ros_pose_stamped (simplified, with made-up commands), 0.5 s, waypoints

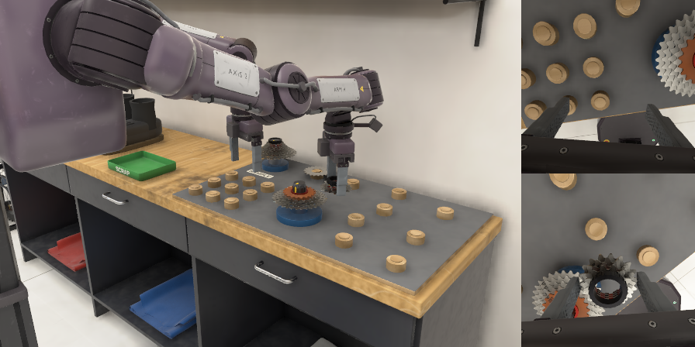R 644 -116 912, 0 0 -100, -55 -84 0, 73. L 576 144 919, 0 0 -100, -13 -99 0, 99. Base. Camera -202 -815 1355, 61 71 -36, 75 -66 -2
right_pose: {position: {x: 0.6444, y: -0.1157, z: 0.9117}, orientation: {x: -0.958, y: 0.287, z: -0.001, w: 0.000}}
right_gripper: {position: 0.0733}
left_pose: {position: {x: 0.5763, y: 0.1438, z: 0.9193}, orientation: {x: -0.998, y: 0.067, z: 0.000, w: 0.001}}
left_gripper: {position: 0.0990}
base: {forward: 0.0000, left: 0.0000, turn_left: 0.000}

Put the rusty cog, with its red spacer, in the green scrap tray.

right_pose: {position: {x: 0.6445, y: -0.1163, z: 0.9123}, orientation: {x: -0.958, y: 0.287, z: -0.002, w: 0.001}}
right_gripper: {position: 0.0635}
left_pose: {position: {x: 0.5758, y: 0.1432, z: 0.9199}, orientation: {x: -0.998, y: 0.067, z: 0.000, w: 0.001}}
base: {forward: 0.0345, left: 0.0068, turn_left: -0.239}
